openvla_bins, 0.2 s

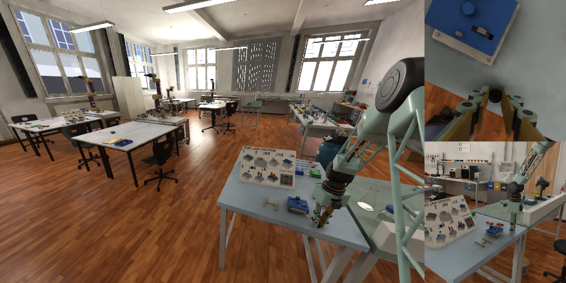R 603 460 800, 0 93 38, 100 2 -6, 23. Base. Camera 761, 0 -93 -38

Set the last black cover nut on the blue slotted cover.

127 115 124 128 123 126 0 128 128 128
